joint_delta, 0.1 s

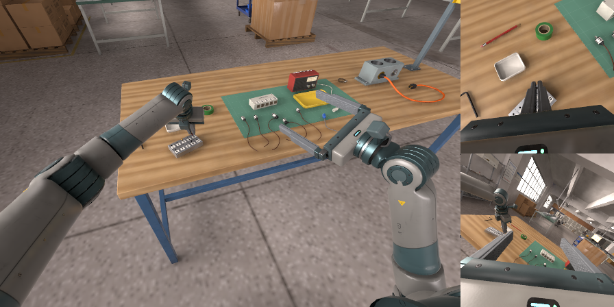R joints 2 28 24 144 -126 61 -25, 555 -325 273, 93 36 -7, 36 -85 39, 128. L joints 68 3 -66 61 41 -74 -142, 837 -38 45, 48 -11 -87, -23 -97 0, 5. Torso joints 696. Camera 134 -22 603, 68 -17 -71, -24 -97 0

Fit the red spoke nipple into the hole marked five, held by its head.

L498498499496498505499495
